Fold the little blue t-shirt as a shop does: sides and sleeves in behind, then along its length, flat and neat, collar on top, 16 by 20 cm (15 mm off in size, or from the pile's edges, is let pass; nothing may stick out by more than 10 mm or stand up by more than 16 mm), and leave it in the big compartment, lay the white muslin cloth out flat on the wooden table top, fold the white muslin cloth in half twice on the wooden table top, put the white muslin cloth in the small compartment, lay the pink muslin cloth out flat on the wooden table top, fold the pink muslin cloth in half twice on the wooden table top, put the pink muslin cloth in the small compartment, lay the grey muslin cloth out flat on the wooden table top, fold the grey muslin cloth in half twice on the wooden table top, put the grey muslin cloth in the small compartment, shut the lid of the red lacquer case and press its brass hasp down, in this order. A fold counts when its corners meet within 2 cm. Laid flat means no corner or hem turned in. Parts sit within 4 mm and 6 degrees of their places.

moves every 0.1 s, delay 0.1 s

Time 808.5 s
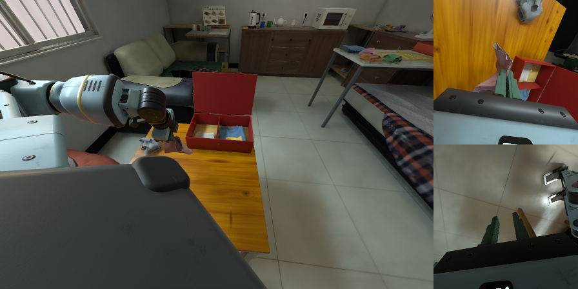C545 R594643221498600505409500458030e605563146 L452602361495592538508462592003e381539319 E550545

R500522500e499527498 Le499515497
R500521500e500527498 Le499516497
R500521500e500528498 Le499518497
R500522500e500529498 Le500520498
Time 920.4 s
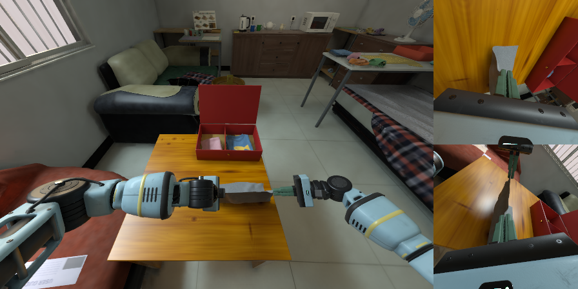C545 R558645317408537511479429568002e621598240 L501644320523586545500454589002e413585284 E500545

R500510488503498499500 L500510488502500500500
R500511489504498499500 L500510488503500500500
R500511489504497500500 L500510489503500501500e501506497
R500510489504497500500 L500510489503500501500e502505497
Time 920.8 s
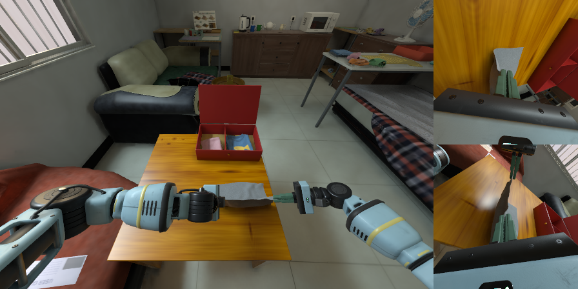C545 R558649312408537509477427564002e621600236 L501649314522585548500451587002e413589281 E500545

R500510489504498499500 L501509489
R500510489504498499500 L500510488502499500500
R500511488504497500500 L500510488503499501500
R500511489504497500500 L500510489503499501500
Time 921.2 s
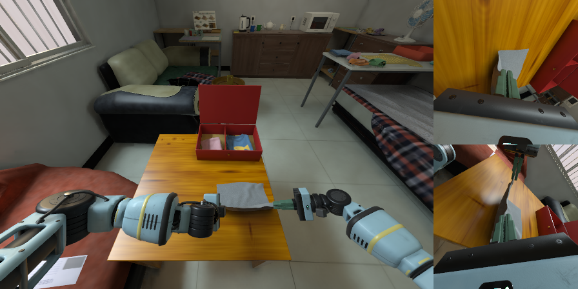C545 R558654307408537508474423558002e620601233 L501653310521583551500448585002e414592279 E500545

R500511489504498499500 L500510489502500501500
R500510488504497499500 L500510489502500500500
R500509489504497500500 L500509488503500500500
R500509490503498500500 L500509489
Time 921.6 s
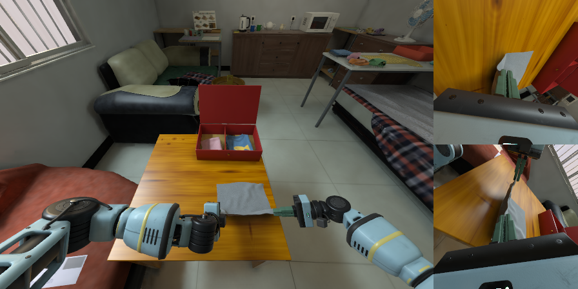C545 R558658302408538506471420552002e620603231 L501658305520582554500445583002e415596276 E500545

R500507492502498500500 L500507492502499501500
R500505495502499500500 L500505496
L500502498
R500501499
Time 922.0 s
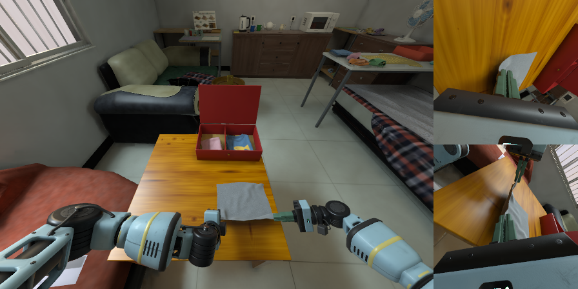C545 R558661299407537506470418549002e619604229 L501660302519580557500442582002e416598275 E500545

hold
hold
R500501499501499499500 L500502499
R500503498503498499500 L500504497501500500500
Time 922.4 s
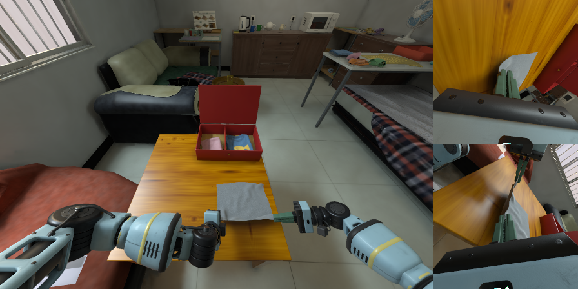C545 R558661298408538505469418548002e620604229 L501661301519580556500443582002e416599274 E500545

R500505496504498500500 L500505495502500500500
R500506494505497500500 L500506494503500500500
R501507493506497500500 L500507493503500500500
R501508493506496500500 L500508493503500500500e504505497
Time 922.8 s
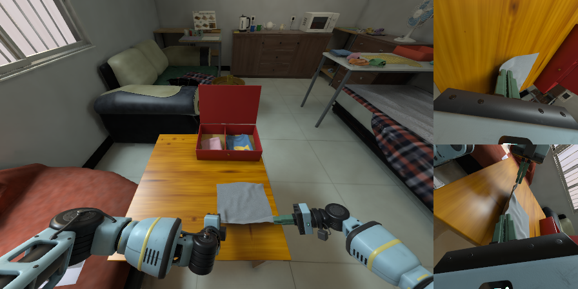C545 R558664296407537504467415541002e619605228 L501663299519578559500440580002e416601272 E500545

R500508493506496499500 L500508493503499501500
R499508493507496499500 L500508493503499501500
R500508492507497500500 L500507493503500500500
R500507492506497500500 L500507492503500500500
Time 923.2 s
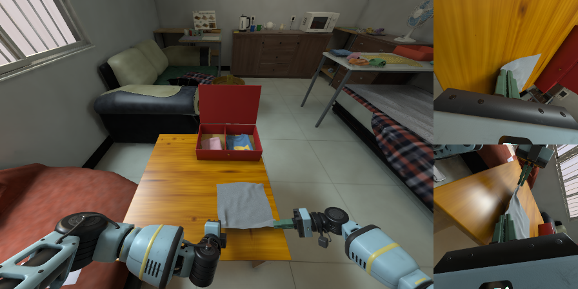C545 R558667293407537503465411530002e618606227 L501667296518576563500436577002e418603270 E500545

R500507493506496499500 L500507492503499501500
R500507493507496499500 L500506493504499501500
R500507493507497500500 L500506493504500500500
R500506493506497500500 L500506494503500500500
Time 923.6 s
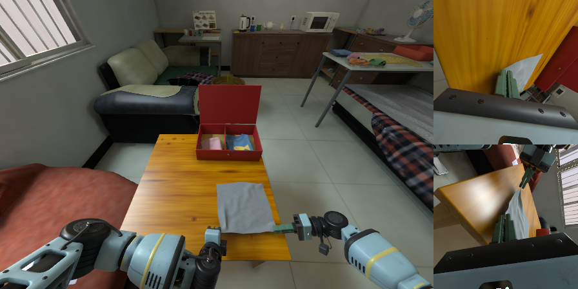C545 R558670289407538501463409519002e617607225 L501669292517572567500432573002e419606268 E500545

R500505494504498500500 L500505495502499501500
R500504496503499500500 L500503496
Re502498501 L500501498501500500500
hold
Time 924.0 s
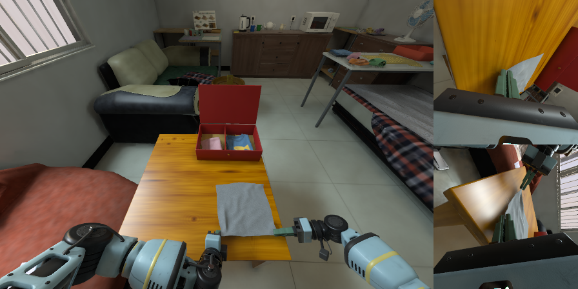C545 R557672287407537501463408514002e616607224 L501671291516571569500431572002e420608266 E500545

hold
hold
hold
R500500500500500500510 L500500500500500500510
R500500500500500500506 L500500500500500500506
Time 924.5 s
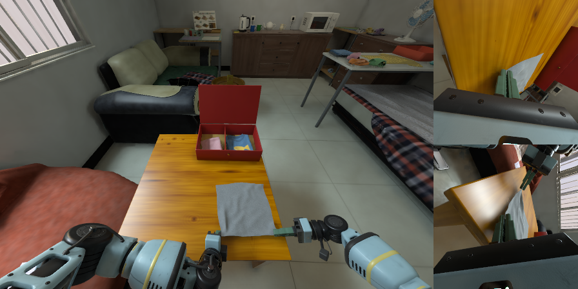C545 R558672288407538501463408514011e617607225 L501671291516571569500430572006e420608266 E500545

L500500500500500500505
R500500500500500500504
hold
hold
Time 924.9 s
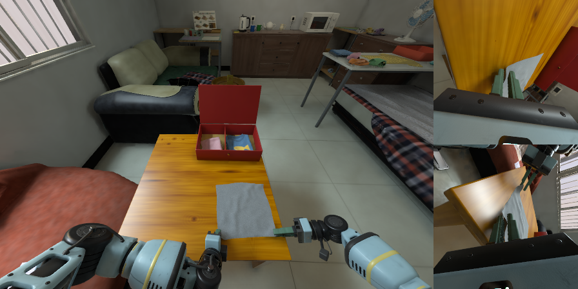C545 R558672288407538501463408514009e617607225 L501671291516571569500430572011e420608266 E500545

R500500500500500500505 L500500500500500500505
hold
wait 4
R502499500 L500499499
R505498500 L499498498
